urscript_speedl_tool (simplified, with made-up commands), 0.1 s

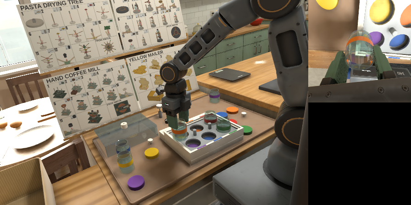R 35 393 693, -1 100 0, 71 1 70, 48. Base. Camera 552, -5 41 91, 99 13 0

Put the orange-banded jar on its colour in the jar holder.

speedl(in_tool([0.050, 0.214, -0.042, 0.08, 0.02, 0.54]), a=5)
rq_move(142)
set_base([0.000, 0.000, 0.00])
